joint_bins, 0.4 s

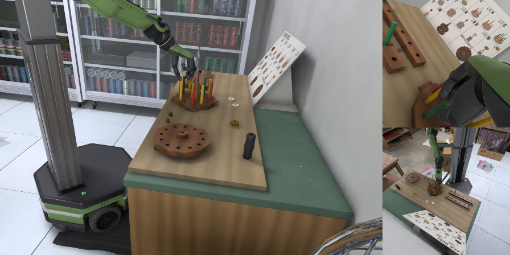R joints -31 37 99 -33 44, 325 -400 847, 6 -10 -99, 96 -27 9, 17, tips 15 31 124, 24 63 125, 6 63 125, -10 40 65. Torso joints 872. Base. Camera -275 -1229 1169, 55 69 -48, 80 -59 7

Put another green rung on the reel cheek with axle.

124 134 138 121 135 46 128 128 128 128 128 128 128 128 128 128 128 128 128 128 128 128
